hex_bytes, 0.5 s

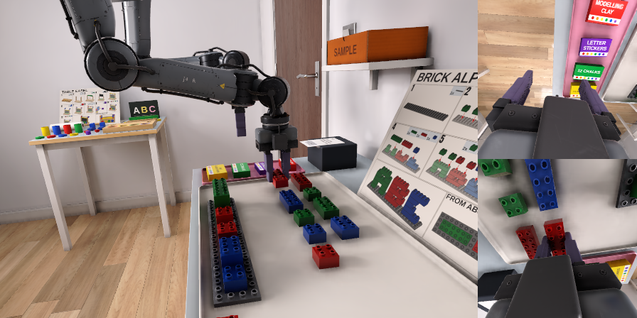R 79 259 714, 0 100 0, -99 0 -13, 30. L -6 181 961, 0 100 0, 0 0 -100, 94. Base. Camera 1062, -2 28 96, 100 7 0

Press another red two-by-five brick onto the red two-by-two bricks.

C34B1764B800800800D38800800800800800800000800800800
